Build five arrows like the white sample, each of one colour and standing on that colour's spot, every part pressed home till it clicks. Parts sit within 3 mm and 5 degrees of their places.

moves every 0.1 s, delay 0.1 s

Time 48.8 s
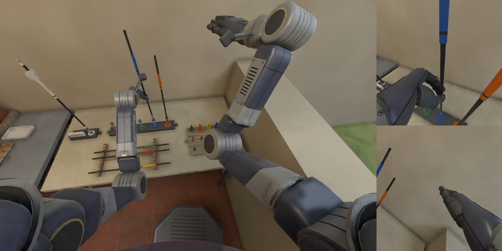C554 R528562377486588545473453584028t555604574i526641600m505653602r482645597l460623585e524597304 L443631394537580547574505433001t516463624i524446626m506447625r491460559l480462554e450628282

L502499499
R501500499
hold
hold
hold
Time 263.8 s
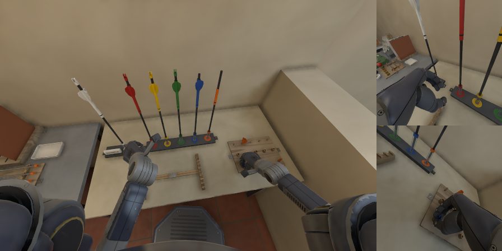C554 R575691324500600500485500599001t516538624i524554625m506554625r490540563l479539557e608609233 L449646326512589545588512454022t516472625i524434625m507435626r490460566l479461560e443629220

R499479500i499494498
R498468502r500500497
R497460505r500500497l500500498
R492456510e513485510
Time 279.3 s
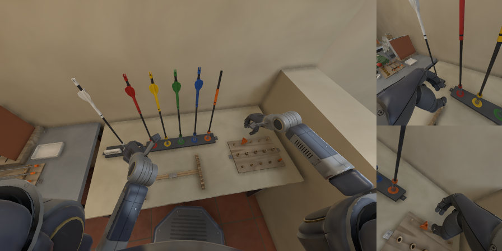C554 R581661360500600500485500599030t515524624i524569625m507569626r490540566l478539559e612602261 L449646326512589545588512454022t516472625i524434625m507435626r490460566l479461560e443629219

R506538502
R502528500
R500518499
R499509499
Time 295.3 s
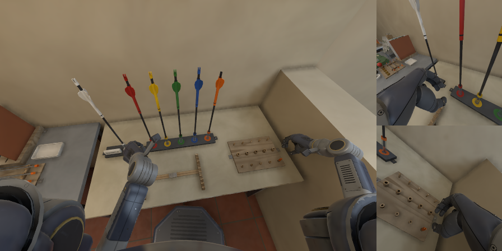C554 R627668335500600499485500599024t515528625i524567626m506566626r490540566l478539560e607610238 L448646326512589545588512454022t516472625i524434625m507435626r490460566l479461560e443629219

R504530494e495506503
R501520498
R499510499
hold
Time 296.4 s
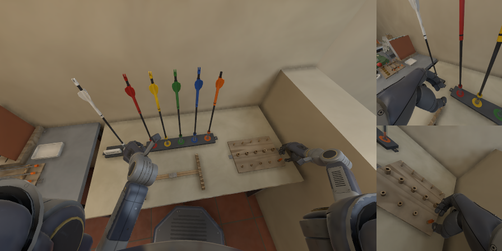C554 R629681332500600499485501599024t515528625i524567626m506566626r490540566l478539560e604614239 L449646326512589545588512454022t516472625i524434625m507435626r490460566l479461560e443629219

hold
R499506499
R500513499
R500517499501500500500
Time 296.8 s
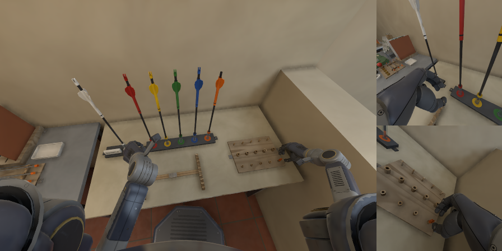C554 R629683332500600499485501599024t515528625i524567626m506566626r490540566l478539560e603614239 L449646326512589545588512454022t516472625i524434625m507435626r490460566l479461560e443629219

R500518499
R499516498
R499512499
R499506499
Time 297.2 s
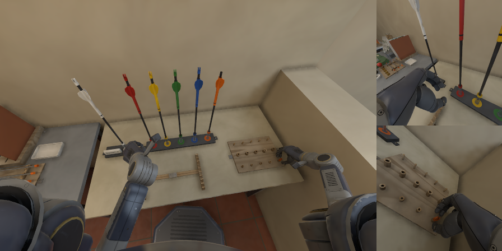C554 R629691332500600500485500599024t515528625i524567626m506566626r490540566l478539560e601617242 L449646326512589545588512454022t516472625i524434625m507435626r490460566l479461560e443629219

hold
hold
Rt500505500i500494500m501495500
Rt500506500
Rt500506500i500493500m500494500
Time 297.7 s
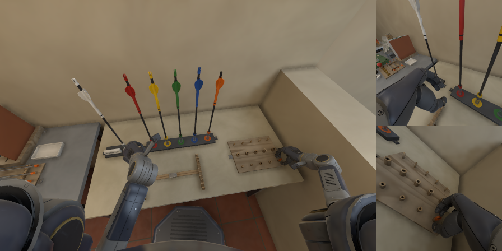C554 R629691332500600500485500599019t515530625i524564626m506564626r490540566l478539560e601617242 L449646326512589545588512454022t516472625i524434625m507435626r490460566l479461560e443629219

Rt500506500i500493500m500494500
Rt500506500i500493500m500494500
Rt500506500i500493500m500494500
Rt500501499i500494499m500494499
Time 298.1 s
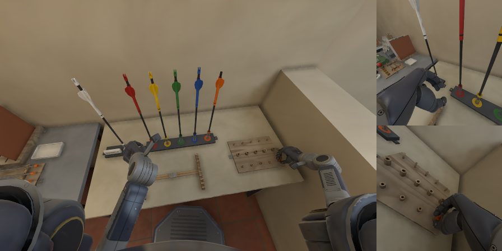C554 R629691332500600500485500599005t515536625i524556626m507557626r490540566l478539560e601617242 L449646326512589545588512454022t516472625i524434625m507435626r490460566l479461560e443629219

Rt500505499i499497499m500498499
Rt501511497i499496498m500497498r500500498l501500499
Rt502517494i498495498m499495497r500500497l501500497
R499497499t502518493i498493497m499493496
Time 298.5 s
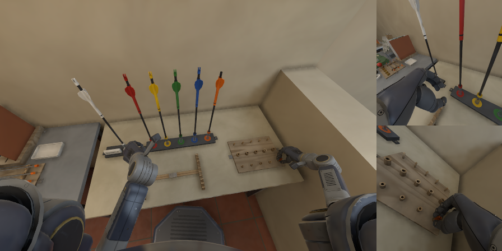C554 R629691332500600500485500599003t515537625i524554626m507556626r490540565l479539559e601617242 L449646326512589545588512454022t516472625i524434625m507435626r490460566l479461560e443629219

R499488500t502516494r500500497l501500497
R499477500i498492497r500500497l501501497e507493493
R497466502e510490490
R494459505r500500497l500500498
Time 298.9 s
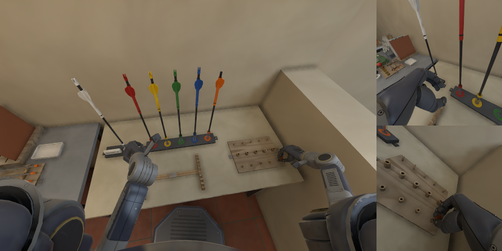C554 R629686332500600500485500599001t515539624i524554626m506555625r490540562l479539556e602616240 L449646326512589545588512454022t516472625i524434625m507435626r490460566l479461560e443629219

R489455510r500501497l500500498
R484453516
R481453520e515484508
R480453521t501514495r500501498l500501498e516482512
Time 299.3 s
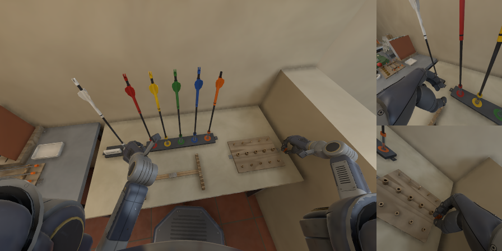C554 R625667337500600500485500599001t515539624i524554626m506555625r490540559l479540553e606611239 L448646326512589545588512454022t516472625i524434625m507435626r490460566l479461560e443629220

R478453521e514482514
R477453519e513482516
R475453516r499501499l500501499e512483516
R473453513e512482516
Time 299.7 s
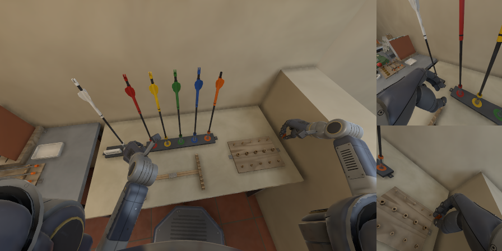C554 R616647346500600500485500599001t515539624i524554626m506555625r490541557l478541551e613603244 L449646326512589545588512454022t516472625i524434625m507435626r490460566l479461560e443629219

R471453509e511481515
R469454505r500502499e509481514
R467455501e508481514
R466456498e508479515
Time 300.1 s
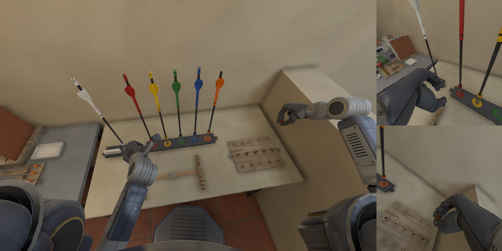C554 R603627351500600500485500599001t515539624i524554626m506555625r490542556l478541551e618595251 L449646326512589545588512454022t516472625i524434625m507435626r490460566l479461560e443629219

R465456496
R465456496
R465457496
R464457495
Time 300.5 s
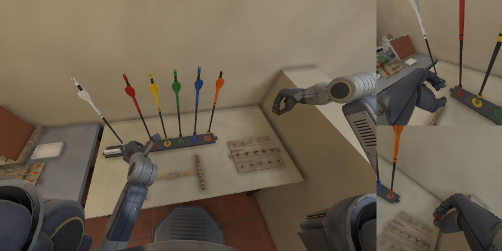C554 R587605350500600500485500599001t515539624i524554626m506555625r490543556l478541551e621583260 L449646326512589545588512454022t516472625i524434625m507435626r490460566l479461560e443629219

R464457495e502470524
R464457496e500465526
R464457496
R464458497
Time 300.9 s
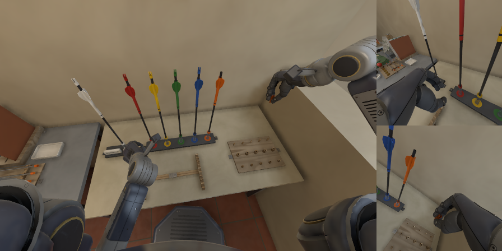C554 R571586349500600500485500599001t515539624i524554626m506555625r490543556l478541551e621569272 L449646326512589545588512454022t516472625i524434625m507435626r490460566l479461560e443629219

R463459501
R461462505
R458467512e477466536
R458473520e472468536
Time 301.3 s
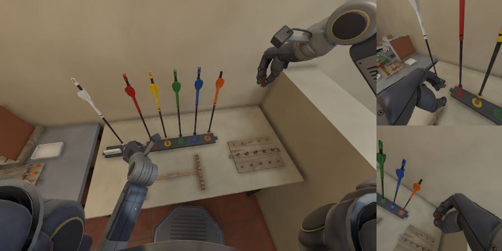C554 R557571349500600500485500599001t515539624i524554626m506555625r490543556l478541551e616558283 L449646326512589545588512454022t516472625i524434625m507435626r490460566l479461560e443629219

R459483529e469477535
R461491534e465483534
R466496533i498491496
R473498528
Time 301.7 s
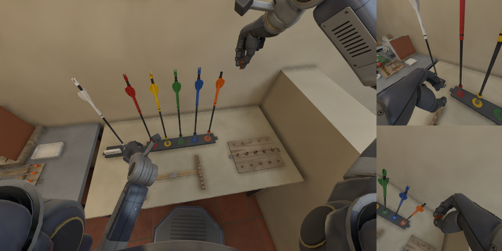C554 R538563363500600500485500599001t515539624i524554626m506555625r490543556l478541551e599546301 L449646326512589545588512454022t516472625i524434625m507435626r490460566l479461560e443629219

R483503519
R491507509
R497506502
R500502500
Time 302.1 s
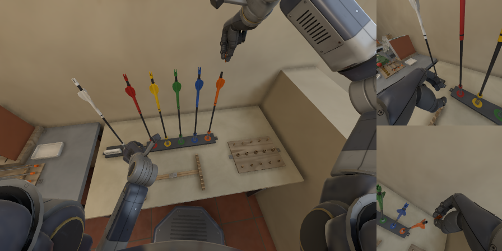C554 R531565371500600500485500599000t514539624i524552625m506556625r490543556l478541551e594546305 L449646326512589545588511454022t516472625i524434625m507435626r490460566l479461560e443629219

hold
hold
hold
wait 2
R500500497
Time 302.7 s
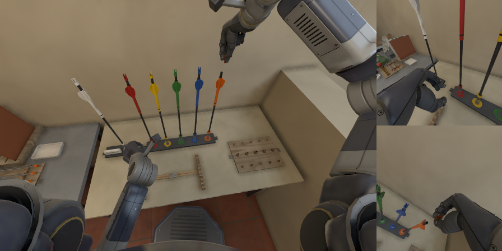C554 R531565371500600500485500599000t514539624i524552625m506556625r490543556l478541551e594547305 L449646326512589545588511454022t516472625i524434625m507435626r490460566l479461560e443629219

hold
hold
hold
R499501498500504500500
R497502496501509499500
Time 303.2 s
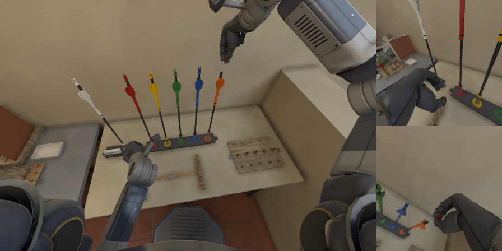C554 R531565371500600500485500599000t514539624i524552625m506556625r490543556l478541551e595547305 L449646326512589545588511454022t516472625i524434625m507435626r490460566l479461560e443629219

R496504495502513499500
R496505494502516499500e494491502
R496505494502514499500
R497504495501511499500
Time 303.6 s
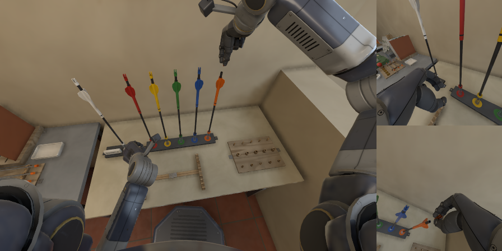C554 R530567369501600502503498600000t514539624i524552625m506556625r490543556l478541551e593545306 L449646326512589545588511454022t516472625i524434625m507435626r490460566l479461560e443629219

R498508497501507500500
R499510498
R500507498500501500500
hold
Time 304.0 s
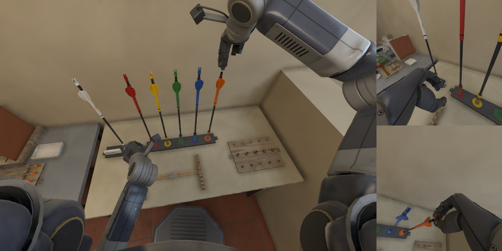C554 R529571368502600504514496599000t514539624i524552625m506556625r490543556l478541551e592545307 L449646326512589545588511454022t516472625i524434625m507435626r490460566l479461560e443629219

hold
R499499499
hold
R499501499
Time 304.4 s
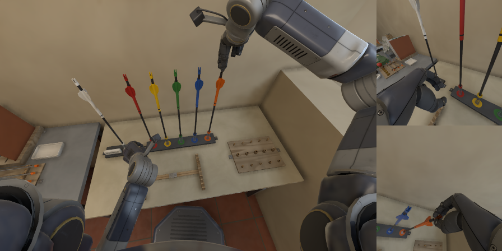C554 R529571368502600503515496599000t514539624i524552625m506556625r490543556l478541551e592545307 L449646326512589545588511454022t516472625i524434625m507435626r490460566l479461560e443629219

R500502499
R500504499
R500504499
R500503499t503514495m500492496
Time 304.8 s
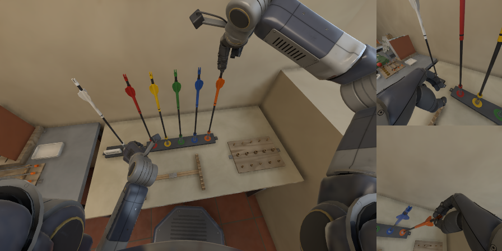C554 R529573368502600503515496599000t514539624i524552625m506556625r490543556l478541551e592546307 L449646326512589545588511454022t516472625i524434625m507435626r490460566l479461560e443629219

hold
hold
hold
R500501500501499499500
R501503502
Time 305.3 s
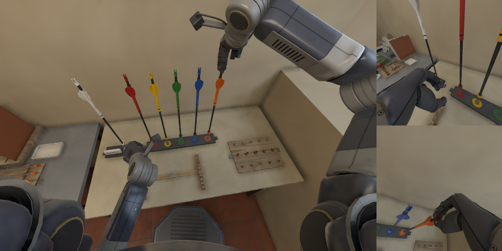C554 R529573368502600503515496599000t515539624i524552625m507555625r490543556l478541551e592546307 L449646326512589545588511454022t516472625i524434625m507435626r490460566l479461560e443629219

R501505501
R500506500
R500507499
R500509499
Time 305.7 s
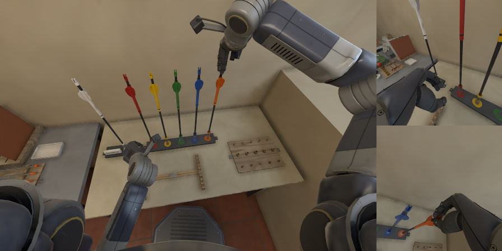C554 R529575370503600505514495599000t515539624i524552625m507555625r490543556l478541551e592548307 L449646326512589545588511454022t516472625i524434625m507435626r490460566l479461560e443629219

R500508499
hold
hold
R501503499t502514495i498494498m499494497e500497499
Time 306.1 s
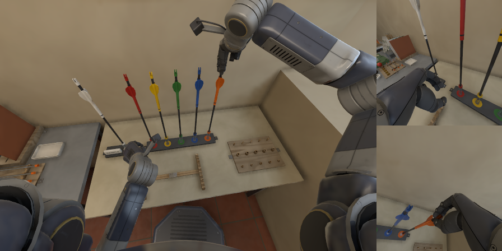C554 R529575370503600505514494599000t515539624i524552625m507555624r490543556l478541551e592548308 L449646326512588545588512454022t516472625i524434625m507435626r490460566l479461560e443629220

R501498498
R501495499
R500492498
hold
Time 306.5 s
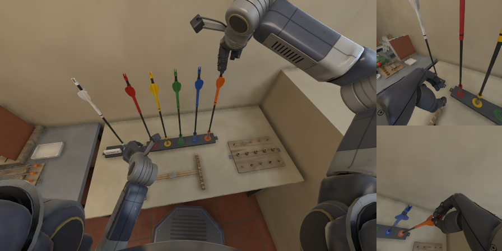C554 R529574369503600504514495599000t515539624i524552625m506555625r490543556l478541551e592546306 L449646326512589545588511454022t516472625i524434625m507435626r490460566l479461560e443629219

hold
hold
hold
R500499500
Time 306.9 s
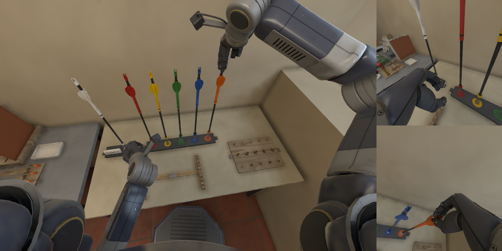C554 R529573369503600504514495599000t515539624i524552625m506555625r490543556l478541551e592545307 L449646326512589545588511454022t516472625i524434625m507435626r490460566l479461560e443629219

hold
hold
hold
R500503498t501511497i498494498m500494498
R500506499t501508497i498495498m500495498
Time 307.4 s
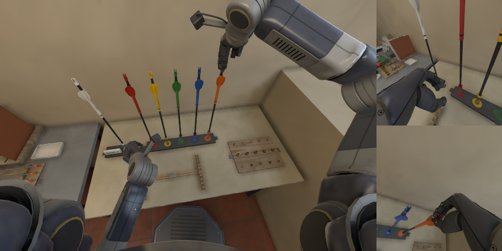C554 R529573369503600504514495599000t515539624i524552625m506555625r490543556l478541551e592545307 L449646326512589545588511454022t516472625i524434625m507435626r490460566l479461560e443629219

R500505499t501507498i498496499m500496499
Rt501506498i498497499m500497499r500499501l500500501
Rt501506498i499497499r500499502
Rt501505499i499497499l501499502
Rt500504499i500498499r500499502l501499502
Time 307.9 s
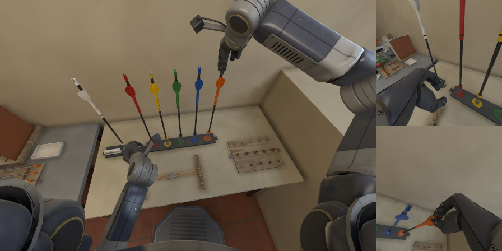C554 R529575369503600504514495599002t515538624i524553626m506556625r490542557l478541552e592546307 L449646326512589545588511454022t516472625i524434625m507435626r490460566l479461560e443629219

Rm500498499r500499502l501499502
Rt500502499i500499499m500499499r500500501l500500501
R499500499500501500500t500501500i499500500m500500501r500501499l500501499
Rt500499500i500501500m500501500l500500499
R500500499t500497500i500503500m500503500l500501499
Rt500496500i500504500m500504500l500500499
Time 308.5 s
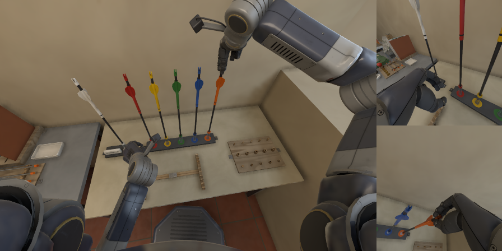C554 R529575369503600504515495599004t514537625i524554626m506557626r490543558l478541552e592546307 L449646326512589545588511454022t516472625i524434625m507435626r490460566l479461560e443629219

Rt500492500i501511500m500509500r500499501l500500501
R500501499500498500500t501489500i499515500m500512500r500500503l501498503
R500504499499495500500i499511500m500509500r500498506l500499503
R500507499498492501500l501498503
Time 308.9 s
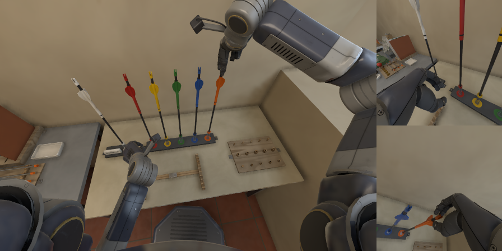C554 R529575369503600504513496599024t515528625i524567625m506567625r490542560l478540554e593547306 L449646326512589545588511454022t516472625i524434625m507435626r490460566l479461560e443629219

R501510499498489502500i500501500r500500503l501499503
R501510499498489502500r500500502l501499503
R500507500499491501500r500500502
R500504500499495500500l500500502e505503497
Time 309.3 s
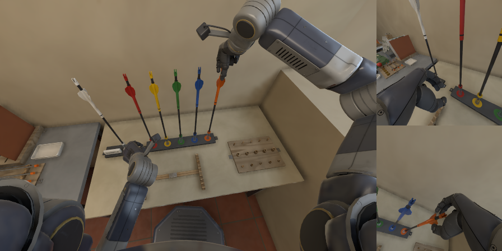C554 R530579369500600501499499600030t515524625i523569626m506570626r490541564l479539557e595552305 L449646326512589545588511454022t516472625i524434625m507435626r490460566l479461560e443629219

R500502499500498500500r500499501
hold
hold
hold
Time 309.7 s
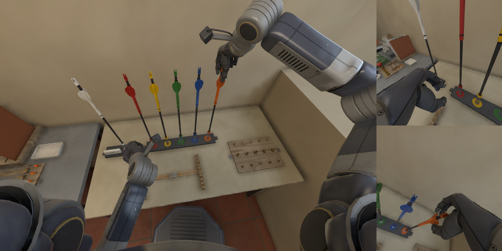C554 R530581370500600501494499600030t515524625i524569626m506570626r490540566l479539559e597552305 L449646326512589545588511454022t516472625i524434625m507435626r490460566l479461560e443629219

R500501499499500500500t500509500i500491500m500491500
R500503500t500503500i500499500m500498500
R500504500t500504499i500498499m500498499r500500499l500501499
Rt500505500i500494500m500494500r500500501l500501500
R500501499t500504500i500495500m500495500
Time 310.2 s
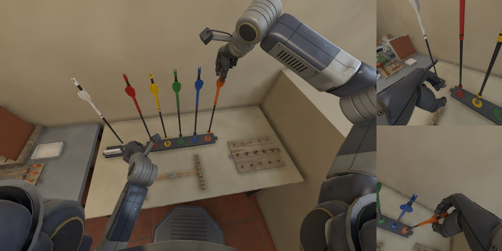C554 R530582370500600500494500600022t515529624i524566625m506566625r490540566l479539559e596553305 L449646326512589545588511454022t516472625i524434625m507435626r490460566l479461560e443629219

Rm500495500r500500501l500500501
Rt500502500i500498500
Rt500503499i500498499m500498499r500500498l500500499
R500499498500496500500t500503500i500497500m500497500r499500500l501500500
